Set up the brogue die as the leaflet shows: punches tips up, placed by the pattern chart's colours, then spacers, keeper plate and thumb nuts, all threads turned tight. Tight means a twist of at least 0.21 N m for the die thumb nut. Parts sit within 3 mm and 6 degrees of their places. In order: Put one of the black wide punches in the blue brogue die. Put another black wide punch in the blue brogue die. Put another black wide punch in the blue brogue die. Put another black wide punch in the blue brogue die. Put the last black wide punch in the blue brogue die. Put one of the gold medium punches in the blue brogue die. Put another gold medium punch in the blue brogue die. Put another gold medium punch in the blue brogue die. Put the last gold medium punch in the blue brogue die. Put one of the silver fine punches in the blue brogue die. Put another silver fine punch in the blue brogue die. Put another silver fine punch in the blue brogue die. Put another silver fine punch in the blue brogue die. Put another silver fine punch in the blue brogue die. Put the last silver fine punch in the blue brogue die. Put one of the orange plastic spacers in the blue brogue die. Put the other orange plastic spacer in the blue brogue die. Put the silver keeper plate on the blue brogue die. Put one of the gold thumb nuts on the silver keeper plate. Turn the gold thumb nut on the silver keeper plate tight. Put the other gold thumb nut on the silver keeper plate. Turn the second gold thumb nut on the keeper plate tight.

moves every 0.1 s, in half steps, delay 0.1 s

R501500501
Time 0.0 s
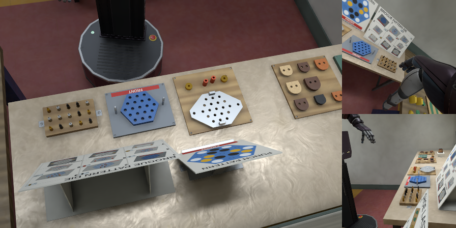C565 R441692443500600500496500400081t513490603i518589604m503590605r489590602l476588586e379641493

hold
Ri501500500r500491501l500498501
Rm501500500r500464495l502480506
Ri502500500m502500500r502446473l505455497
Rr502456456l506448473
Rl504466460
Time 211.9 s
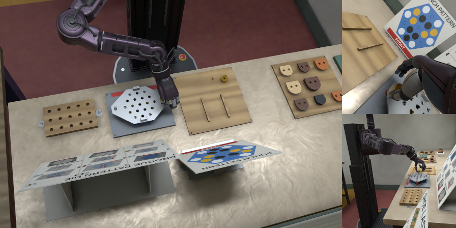C565 R524761388500600500551500414037t511513605i520562605m505562605r492534555l482533550e446702412

R450500491t499501500
R441500469t498499500
R437502467t498499500m498492499
R477502455m498490499e493486502
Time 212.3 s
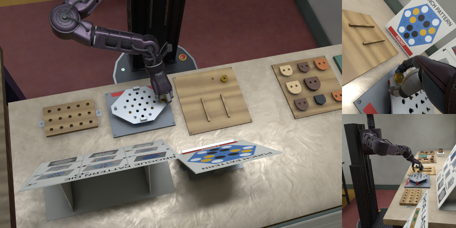C565 R516761390500600500552500414038t514517605i521567606m507570606r492534555l482533550e438702417

R526500442i498490500m499496500e538492470
R552498469i499496500m499500500
R547498509i500499500m500501500
R544500526
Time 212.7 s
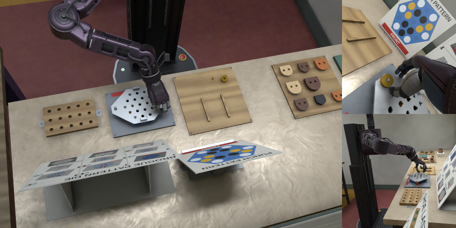C565 R517761381500600501551501414032t512517605i520561606m505561605r492534555l482533550e440700415

R547498526t507502500i500501500
R528498552t510506500
R493498571t511511500
R461500540t504505500
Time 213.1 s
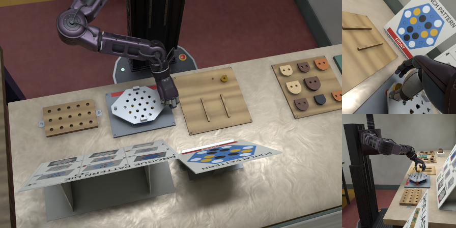C565 R524761388500600500551500414036t511513604i520562605m505562605r492534555l482533550e445702412

R450500491t500501500
R441502469t498499500e452478529
R436502469m498492498
R475502457m498490498
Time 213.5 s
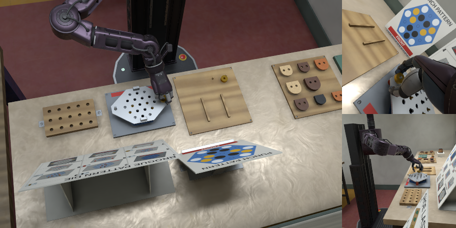C565 R517761390500600500552500414038t514518604i521567606m507570607r492534555l482533550e438701417

R526500442i498490499m499497499
R553498468m500501500
R548500508i500499500
R544498526
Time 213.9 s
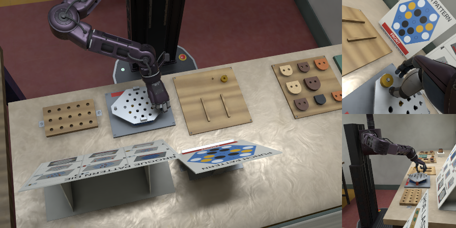C565 R517761381500600501551501414032t512516604i520561605m505561605r492534555l482533550e440701415

R547498526
R526498550t510506501e511506494
R497500575t511511500e483506512
R480500561t504505500e473502516
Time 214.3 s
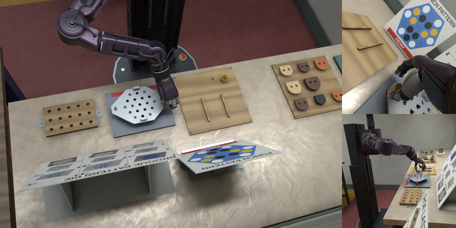C565 R524761388500600500551500414037t511513604i520562605m506562605r492534555l482533550e445703412

R486500531t500501500
Rt498499500
Rt498499500
hold
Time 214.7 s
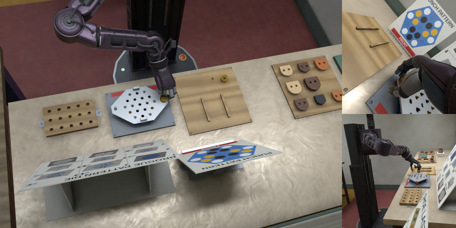C565 R521761396500600500551500414032t514517604i520562605m506562605r492534555l482533550e442703414

R500498500
R497498497
R484500479
R467500462
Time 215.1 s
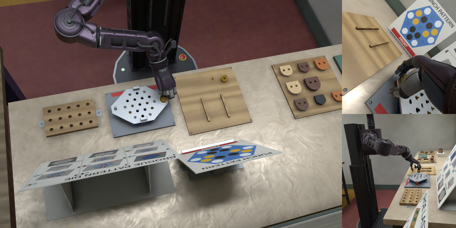C565 R521761395500600500551500414033t513517604i520562605m506562605r492534555l482533550e442703414

R443500461
R430502463
R471502455m497491499
R526500444i498490499
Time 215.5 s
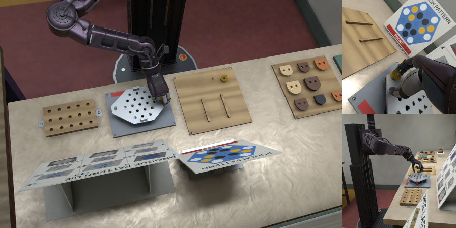C565 R513761388500600500551500414038t513517604i522570606m506565605r492534555l482533550e435700419

R555498469i499497499m500499500e549498464
R550500509e534502477
R544500526i500501500
R547498529
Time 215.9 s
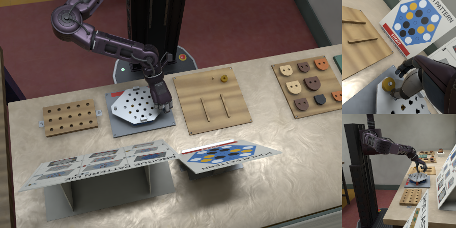C565 R518762382499600500551501414034t507514604i519561605m505562605r492534555l482533550e442700414

R528498552t510506500
R494498572t512511500
R461500540t504505500
R449500492t500501500
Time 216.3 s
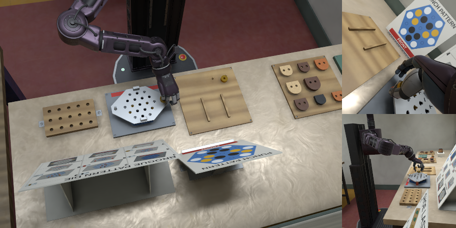C565 R523761392500600500551500414033t513516604i520562605m505562605r492534555l482533550e444703413

R441502469
R434502464t498499500e454476531
R468502450i499498500m495488498
R517502439i496490499m498491498
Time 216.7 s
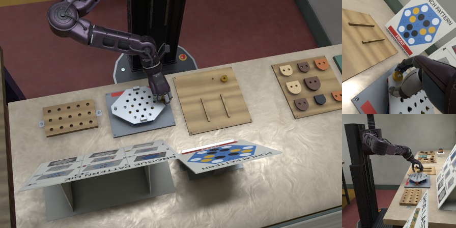C565 R514761389500600500552500415040t513517604i524571606m507568606r492534555l482533550e436700418

R550500468i499495500m500499500
R550498509i500499500
R547498526
R547498523t507501501
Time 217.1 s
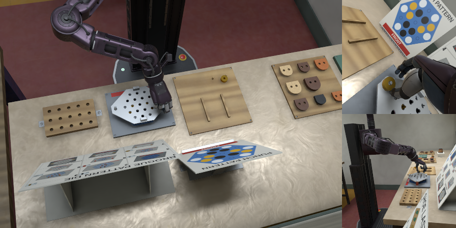C565 R518762382499600500551501414033t506516604i520561605m505561605r492534555l482533550e442701414

R532498531t510502501m500501500
R506496539t518505502
R486498531t523506503
R472498506500496500500t518508501
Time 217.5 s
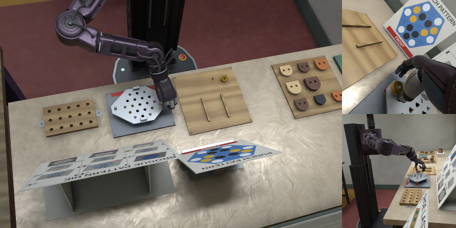C565 R522762387500600501551501414037t501512603i520562605m505562605r492534555l482533550e444702413

R473502493500464500500t505501500e464476520
R486502495500430500500t499498500
R497500500500412500500
R503498503500412500500e500452494
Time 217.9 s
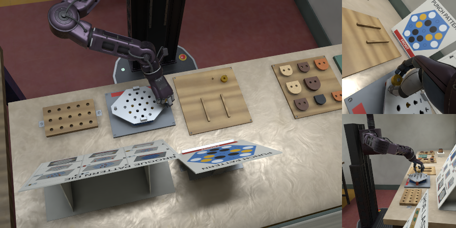C565 R518762387499600500570501428031t516518604i520562605m505562605r492534555l482533550e438699416

R503496500499440499500
R503496497t499500500
hold
hold
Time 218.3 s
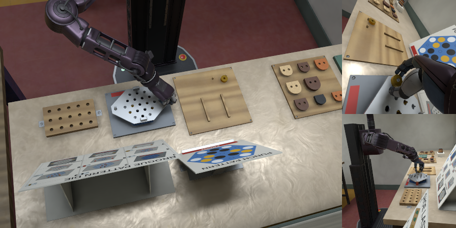C565 R518762387500600500593500463033t513517604i520562605m505562605r492534555l482533550e438692415

hold
Rt500504500i500495500m500495500
hold
Rt500504500i500495500m500495500
Rt500503500i500495500m500495500
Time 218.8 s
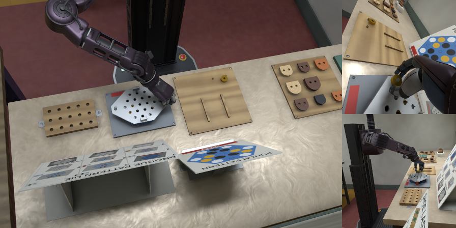C565 R518762387500600500593500463027t513519604i520558605m505559605r492534555l482533550e438692415

Rt500503500i500495500m500495500
Rt500503500i499500500m500501500
Rt500507499i499496499m500496499l500500499
Rt501517495i498492497m500492496r500500498l501500498
Rt502525490i498486495m499486494
Rt502524491r500500498l501500498
R501498501500504500500t502524491i498486496m499486495r500500498l501500498
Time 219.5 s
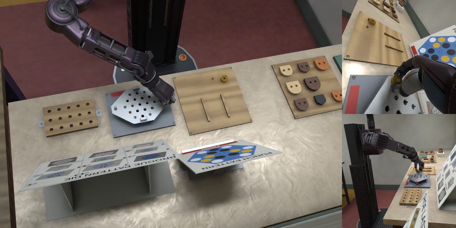C565 R518762387500600500593500463019t513524604i520555605m505556605r492534554l482533549e438692415

R501498501500516500500r500500498
R501500501500524500500r500500498l500500498
R500500500500530500500m500486494r500500498l500500498
R500500500500530500500
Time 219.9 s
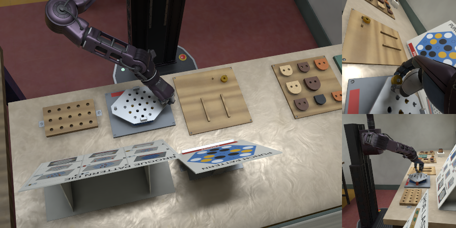C565 R518762387500600500588500453019t511524604i519554605m505556605r492534551l483533547e438693416

R500500500500532500500t505524491r500500498l500500498
R499498499500532500500
R499498499499532501500
R499500499499532501500t509524491r500501498l500501499
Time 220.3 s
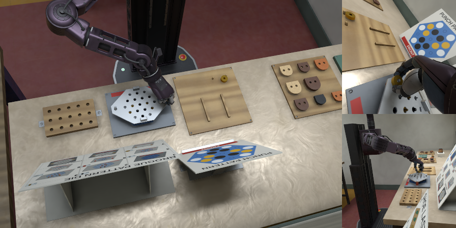C565 R518762388500600501576500435019t508524604i520553605m506557606r492534549l482533544e438696416

R497500497499532501500
R497500497500528500500t511524490i498489496m498484493
R497498497500522500500e507500496
R496500499500516500500
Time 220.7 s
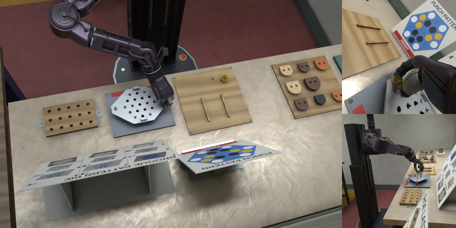C565 R519762387500600500563500422019t508524604i520553605m505557606r492535548l482534544e439699416

R497500500499512501500t512525490r500501499l500501499
R499498499500512503500
R499498499500512503500
R499498499500512500500
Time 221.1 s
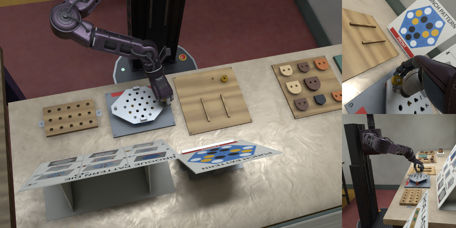C565 R518762387500600500556500417018t508524603i521553605m504556605r492535547l482535543e440699415

R501500501500496500500t513524491i497487496r499501500
hold
hold
Rt513525490i496487495m501486494
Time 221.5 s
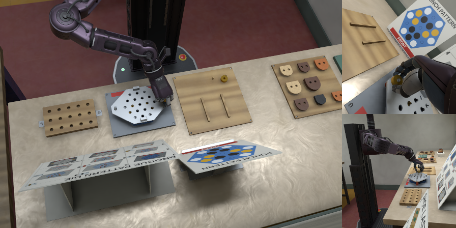C565 R518762387500600500557500418018t509524604i521553605m504556605r491536547l482535543e440699415

hold
Rt507513497i498493498m500493498
Rt499500500i501500500m499500500
Rt500498500i501502500m499502500
Rt500496500i500505500m500504500
Rt502491500i501512500m500509500r500500501l500500501
Rt503492500i500512499m501509499r500500503l501498502
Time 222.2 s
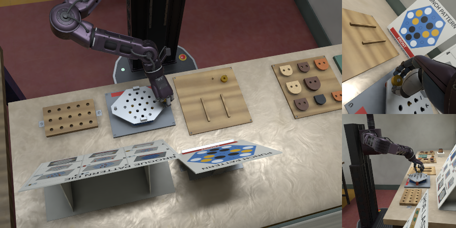C565 R518762387500600500557500418023t509521604i522555605m504558606r491536547l482535543e440699415

Ri498507500m501504500r500499503l501498504
Rt502498501i498501500r500498506l500499503
R501494501l500500502
R501484501t501501500m501499500r500500503l500500504
